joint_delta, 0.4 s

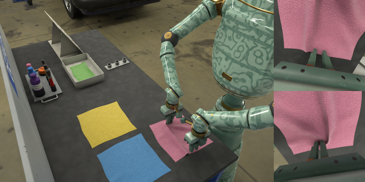R joints 62 13 -108 71 86 -69 -1, 407 -70 14, 0 0 -100, 100 -1 0, 8. L joints 65 22 -111 77 87 -66 -6, 410 130 18, -1 1 -100, -100 1 1, 19. Torso joints 482. Base. Camera 941 511 885, -37 -66 -65, -87 49 0

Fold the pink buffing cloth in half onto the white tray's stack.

R497499500494498503497499 L507503501509506492507541 B500500500
